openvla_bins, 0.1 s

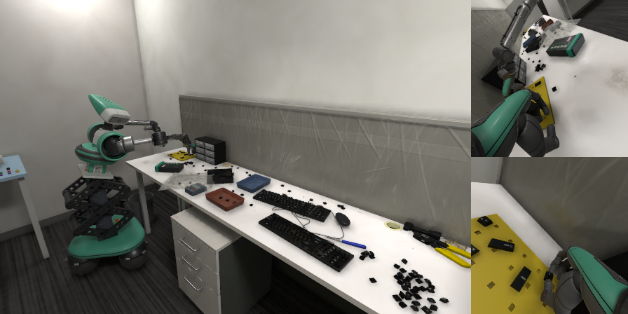R -387 -12 2182, 1 94 33, 54 -29 79, 3, tips 18 33 106, 19 59 108, 7 44 67, -10 40 60, -21 40 54. L -659 -90 2180, 1 95 32, -78 -19 59, 9, tips 17 -29 106, 18 -64 108, 7 -43 74, -10 -40 66, -21 -39 60. Base. Camera 702, -1 -94 -33

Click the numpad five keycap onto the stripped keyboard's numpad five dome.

128 128 128 128 128 128 1 128 128 128 128 128 128 128 129 127 128 129 127 128 129 128 128 128 128 128 128 128 25 128 128 128 128 128 128 128 128 128 128 128 128 128 128 128 128 128 128
